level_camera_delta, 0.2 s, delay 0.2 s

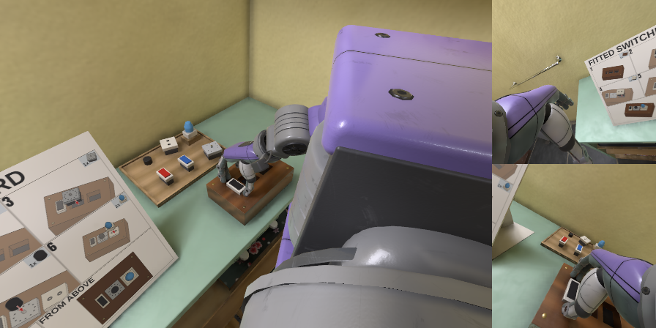R -24 436 388, -10 99 -7, -73 -2 68, 53, tips 15 13 124, 23 81 125, 6 81 125, -10 42 59. L -366 236 -170, 0 100 0, 95 0 -30, 96, tips 15 12 123, 21 -106 124, 4 -106 125, -13 -107 122. Base. Head -73 44. Camera 501, 0 69 72, 100 0 0

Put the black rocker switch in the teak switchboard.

R498489503503500497505t501499500i500498500m500504500r500499506 L500500500 B500500500 E501500
